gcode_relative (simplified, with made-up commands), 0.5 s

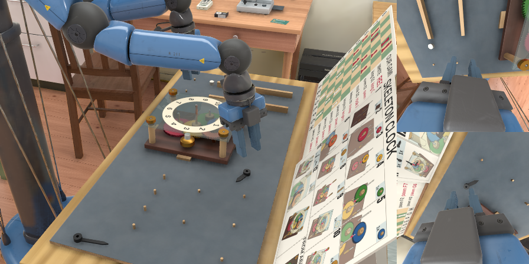R 675 -151 88, 21 -2 -98, -67 -73 -13, 29. L 426 167 90, 17 -2 -99, -27 -96 -3, 32. Base. Camera 822 -965 685, -26 79 -56, 95 31 0

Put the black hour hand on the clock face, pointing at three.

T1 G91 G1 X3.0 Y-0.9 Z-27.4 A-5.9 B-2.9 C19.4 S29.2
